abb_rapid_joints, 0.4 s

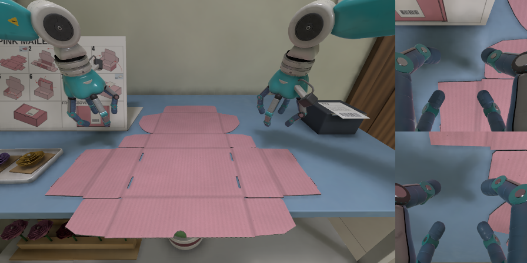R joints 70 43 -72 80 71 -74 8, 570 -210 85, 21 0 -98, 70 70 15, 59, tips 0 -36 123, 36 0 123, 0 36 123, -36 0 123. L joints 67 48 -69 80 -109 74 1, 572 264 84, 20 1 -98, 69 -71 14, 59, tips 0 37 123, 36 0 123, 0 -36 123, -36 0 123. Torso joints 453. Base. Head 0 32. Camera 166 0 287, 85 0 -53, 0 -100 0
T_ROB_R: MoveAbsJ [70.4,42.8,-72.4,79.6,71.4,-73.8,7.8], vmax, fine, tool0;
T_ROB_R: g_MoveTo 59.2;
T_ROB_R: Set_thumb [0.0,-36.5,122.8];
T_ROB_R: Set_index [36.1,0.0,123.2];
T_ROB_R: Set_middle [0.0,36.1,123.2];
T_ROB_R: Set_ring [-36.1,0.0,123.2];
T_ROB_L: MoveAbsJ [66.8,48.2,-68.8,80.2,-108.6,73.8,1.5], vmax, fine, tool0;
T_ROB_L: g_MoveTo 59.5;
T_ROB_L: Set_thumb [0.0,36.5,123.1];
T_ROB_L: Set_index [36.4,0.0,123.3];
T_ROB_L: Set_middle [0.0,-36.4,123.3];
T_ROB_L: Set_ring [-36.4,0.0,123.3];
Set_torso [452.7];
Set_base [0.0,0.0,0.0];
Set_head [-0.1,31.9];

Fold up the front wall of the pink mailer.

T_ROB_R: MoveAbsJ [68.8,40.8,-73.0,76.9,70.0,-71.8,7.1], vmax, fine, tool0;
T_ROB_R: g_MoveTo 59.7;
T_ROB_R: Set_thumb [0.0,-36.7,122.9];
T_ROB_R: Set_index [36.5,0.0,123.2];
T_ROB_R: Set_middle [0.0,36.5,123.2];
T_ROB_R: Set_ring [-36.5,0.0,123.2];
T_ROB_L: MoveAbsJ [65.1,46.7,-69.6,78.1,-110.0,71.6,1.0], vmax, fine, tool0;
T_ROB_L: g_MoveTo 60.2;
T_ROB_L: Set_thumb [0.0,37.1,122.8];
T_ROB_L: Set_index [36.7,0.0,123.4];
T_ROB_L: Set_middle [0.0,-36.7,123.4];
T_ROB_L: Set_ring [-36.7,0.0,123.4];
